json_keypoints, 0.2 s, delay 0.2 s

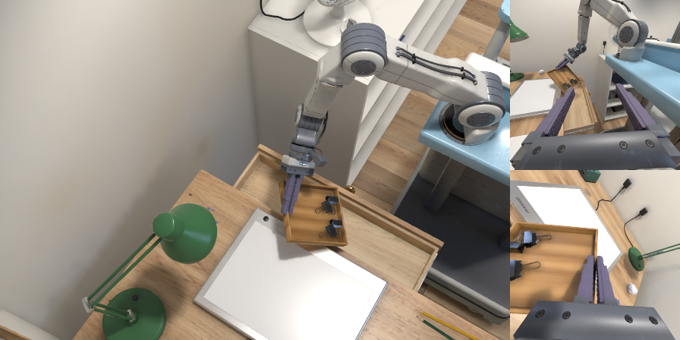R 660 -472 255, 80 22 -56, 55 -64 54, 5. L 521 78 412, -27 -95 -18, -96 25 13, 80. Camera 1153 -173 1630, -35 -28 -89, -54 84 -5
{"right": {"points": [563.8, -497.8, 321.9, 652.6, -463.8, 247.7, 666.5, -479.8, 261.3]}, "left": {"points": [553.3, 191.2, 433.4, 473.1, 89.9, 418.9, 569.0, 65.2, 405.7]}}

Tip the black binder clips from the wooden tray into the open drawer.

{"right": {"points": [534.5, -493.5, 321.8, 626.3, -458.2, 252.3, 637.9, -465.0, 267.1]}, "left": {"points": [553.1, 191.3, 433.6, 472.9, 90.0, 419.0, 568.9, 65.3, 405.8]}}
